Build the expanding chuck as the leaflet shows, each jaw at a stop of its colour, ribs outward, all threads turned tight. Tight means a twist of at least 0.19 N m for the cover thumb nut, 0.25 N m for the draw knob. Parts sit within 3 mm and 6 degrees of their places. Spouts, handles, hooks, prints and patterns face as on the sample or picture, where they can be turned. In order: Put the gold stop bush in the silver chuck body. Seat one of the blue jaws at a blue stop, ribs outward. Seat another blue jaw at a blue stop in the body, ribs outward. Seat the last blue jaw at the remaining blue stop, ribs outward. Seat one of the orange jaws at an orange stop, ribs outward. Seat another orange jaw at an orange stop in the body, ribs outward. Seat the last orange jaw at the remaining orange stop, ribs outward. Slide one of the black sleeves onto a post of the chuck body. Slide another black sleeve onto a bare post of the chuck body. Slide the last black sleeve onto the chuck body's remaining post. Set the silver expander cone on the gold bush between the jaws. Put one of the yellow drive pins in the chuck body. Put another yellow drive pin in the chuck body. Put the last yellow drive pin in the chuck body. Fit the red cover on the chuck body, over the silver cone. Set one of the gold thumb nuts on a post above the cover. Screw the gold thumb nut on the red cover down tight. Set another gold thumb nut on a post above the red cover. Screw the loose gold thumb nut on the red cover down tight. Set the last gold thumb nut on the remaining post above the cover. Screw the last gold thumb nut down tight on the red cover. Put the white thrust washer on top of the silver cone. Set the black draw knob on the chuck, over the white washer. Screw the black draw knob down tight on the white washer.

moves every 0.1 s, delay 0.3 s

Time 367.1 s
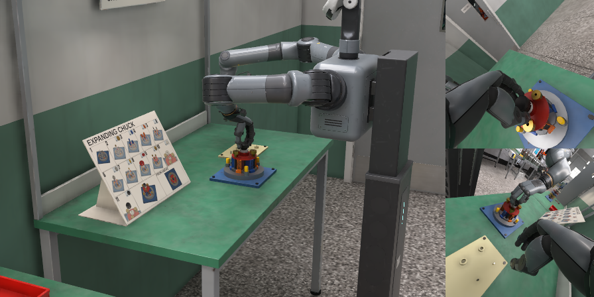C518 R507660861500600500487500401028t517525623i526569625m506570624r487540566e588591861 L521670798500600500437500422035t517479624i526428625m506428625r487460566e497596694

Lt501484496i499513497m500507497r500500498
Lt501479494i499515496m500510496r500500497
Lt502477493i499516496m500511496
L499500500500505500500r500500497
L499500500500514500500t502475492i499517496m500511496r500500497
L500499500500521500500t502473491i498519495m500513495
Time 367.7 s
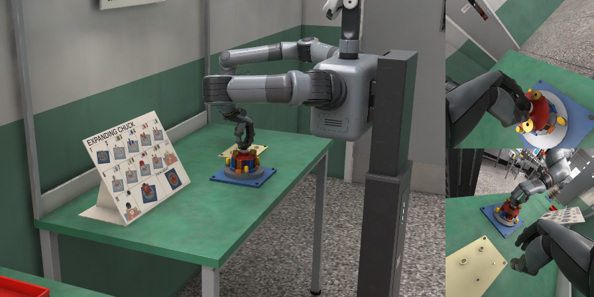C518 R507660861500600500487500401028t517525623i526569625m506570624r487540566e588591861 L521670798500600500437500422030t517476624i526430625m506431624r487460564e497596694

L500500500500523500500r500500497
L501500500500518500500
L501499499500509500500t499473491r500499497
hold
hold
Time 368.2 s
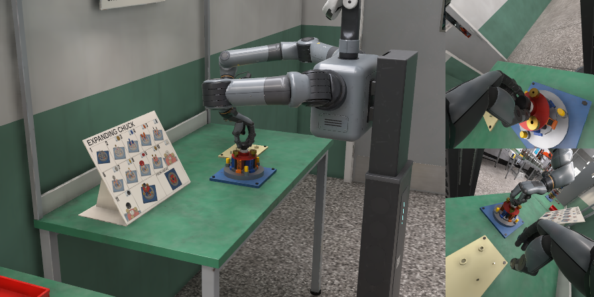C518 R507660861500600500487500401028t517525623i526569625m506570624r487540566e588591861 L521670798500600500416500445029t520476624i526429625m506432624r487460560e497601700

Lt498473491m500511496r500499499
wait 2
L501500499500510501500e500498509
L501500499500517501500
L501500499500513500500
Lt497473491r500499499
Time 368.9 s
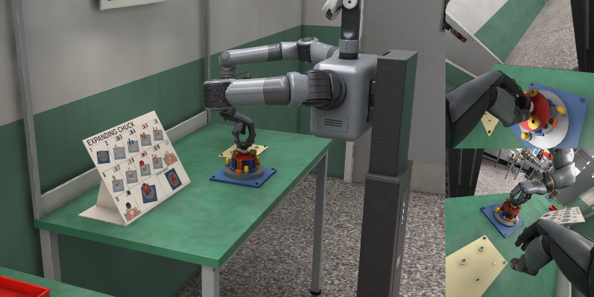C518 R507660861500600500487500401028t517525623i526569625m506570624r487540566e588591861 L521670798500600500413500451029t520476624i526429625m506432624r487458557e497601702

hold
hold
hold
Lt498480494i499515496m500507497
Lt499493498i500505499m500503499
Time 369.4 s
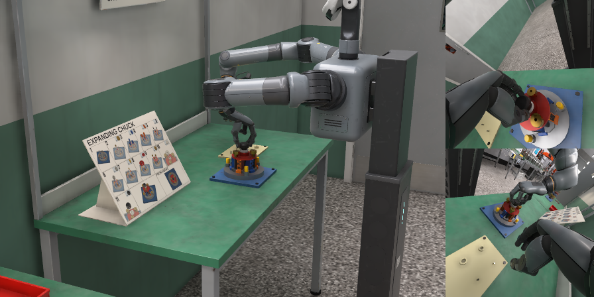C518 R507660861500600500487500401028t517525623i526569625m506570624r487540566e588591861 L521670798500600500408500460029t518476623i526429625m506433624r486457556e498602705

L501499498t500501500i500499500m500499500
Lt500501500i500499500m500499500
Lt500501500i500498500m500498500
Lt500502500i500498500m500498500
Lt500505500i500495500m500495500r500501502
Li500497500m500494500r500501505
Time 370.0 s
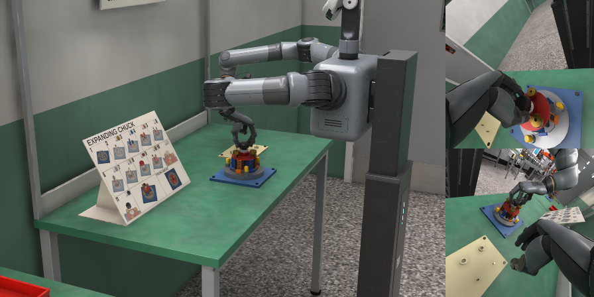C518 R507660861500600500487500401028t517525623i526569625m506570624r487540566e588591861 L521670798500600500408500461034t518478624i526427626m506430624r486457556e498602705

L500500500t499502500i500499499r500501505
Li500501499m500499500r500501505
Lr500501505
Lr500501504
Lr500501503
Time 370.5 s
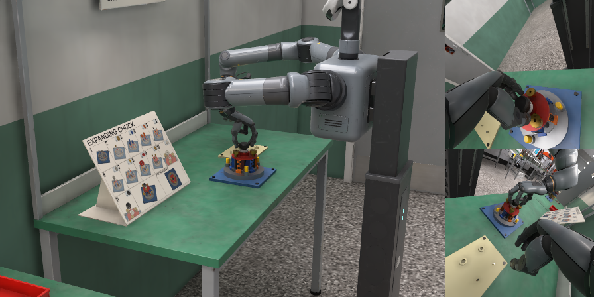C518 R507660860500600500487500401028t517525623i526569625m506570624r487540566e588591861 L521670798500600500408500461042t517482624i526424625m506424625r487458562e498602705

hold
L500498500t500503500i500497500m500497500r500500501
L500490500t500504500i500496500m500495500
L500480498m500496500
L499472489
L498469477t500502500i500498500m500498500
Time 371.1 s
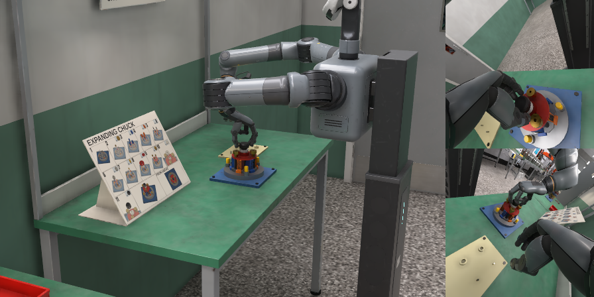C518 R507660861500600500487500401028t517525623i526569625m506570624r487540566e588591861 L521669798500600500408500461044t517483624i526423625m506423625r487460566e497601704

L497474464t500508500i501493500m500493500e501483464
L496481455t500513500i501488500m500488500e504483457
L496487451t500514500i501487500m500487500e508486453
L496491450t500509500e511488455
L495492453
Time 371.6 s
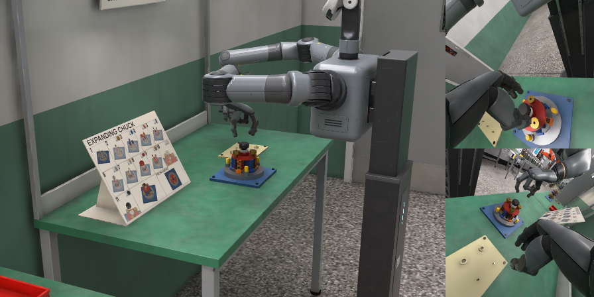C518 R507660861500600500487500401028t517525623i526569625m506570624r487540566e588591861 L520655786499600500408499461058t517490624i527416625m506416625r487460566e498593689

L495493457
L497496466
L498497477
L499499489
hold
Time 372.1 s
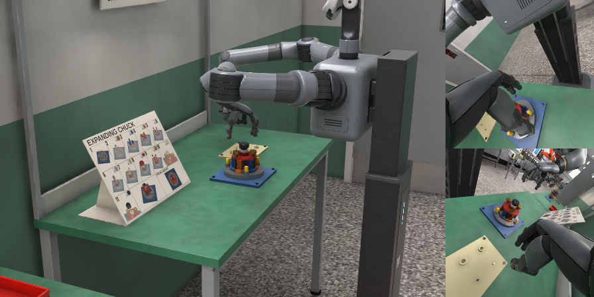C518 R507660860500600500487500401028t517525623i526569625m506570624r487540566e587591861 L517650761499600501408500461080t517502624i528405625m506405625r487460566e505587667

L500500500
hold
hold
L501502510500499500500t500498500i500503500m500503500
L501504522500498500500t500492500i499509500m500508500
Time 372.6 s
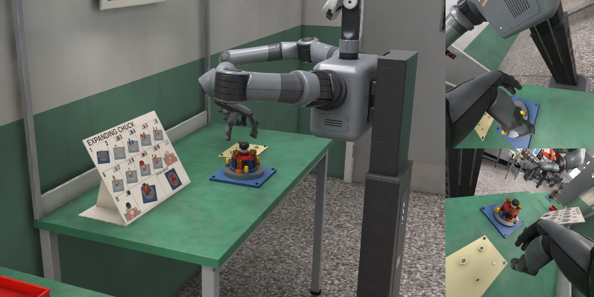C518 R507660861500600500487500401028t517525623i526569625m506570624r487540566e588591861 L517650757500600500408500461080t517502624i528405625m506405625r487460566e507587664

L502506535500496500500t500489500i499512500m500512500
L503509545500494500500t500489500i499512500m500512500e485507536
L504510554500493500500t500489500i499512500m500512500
L504511559500492500500t500490500i499510500m500511500
L504512560501490501500t500490500i500505500m500505500
